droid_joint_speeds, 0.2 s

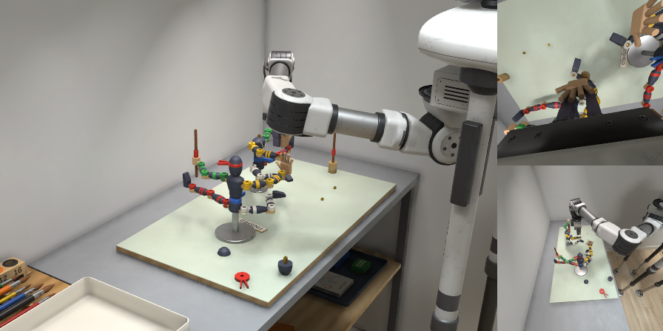R joints -49 100 85 104 79 92 118, 729 -31 214, -1 0 -100, -12 99 0, 18. Torso joints 673. Base. Camera -317 1373 866, 59 -71 -38, -77 -64 1

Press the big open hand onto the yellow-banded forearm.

[-0.09, -0.02, 0.02, 0.11, 0.01, -0.01, -0.03, 1.00, 0.000, 0.000, 0.000, 0.00]
